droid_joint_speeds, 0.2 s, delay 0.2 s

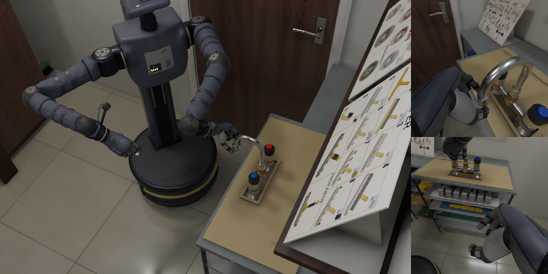R joints 95 80 -90 112 118 -55 7, 459 -252 141, -23 44 -87, 88 47 0, 20, tips 15 22 124, 15 72 125, 6 43 74, -10 41 66, -21 39 59. L joints 103 -7 -109 46 74 -116 172, 663 96 165, 50 28 -82, 48 -88 0, 17, tips 14 -24 124, 16 -69 125, 6 -44 63, -10 -40 57, -22 -40 52. Torso joints 621. Base. Camera 1636 -370 1556, -59 21 -77, 41 91 -7

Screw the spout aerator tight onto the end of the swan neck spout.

[0.00, 0.00, 0.00, 0.00, 0.00, 0.00, 0.00, 0.79, 0.000, 0.000, 0.000, 0.000, 0.000, 0.000, 0.000, 0.000, 0.000, 0.000, 0.000, 0.000, 0.000, 0.000, 0.000, 0.00, -0.01, 0.00, -0.05, -0.01, 0.01, -0.04, 0.81, 0.000, 0.000, 0.000, 0.000, -0.005, 0.000, 0.000, 0.001, 0.013, 0.000, 0.005, 0.002, 0.000, 0.002, 0.020, 0.000, 0.000, 0.000, 0.00]
